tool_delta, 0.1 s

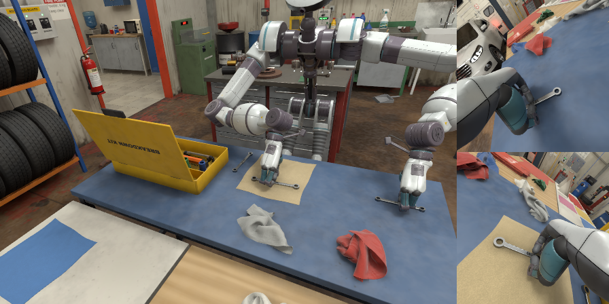R 130 665 862, 1 100 0, -52 0 -86, 0, tips 24 45 132, 27 74 134, 8 56 117. L 550 669 695, 0 100 -1, 42 1 91, 1, tips 25 -42 133, 27 -71 135, 9 -56 78. Base. Camera 668, -4 51 86, 100 7 0

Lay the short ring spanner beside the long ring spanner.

R500500503500500500500t500499500i500501500m500500499 L500500501500500500499t500496499i500504499m500501501 B500500500
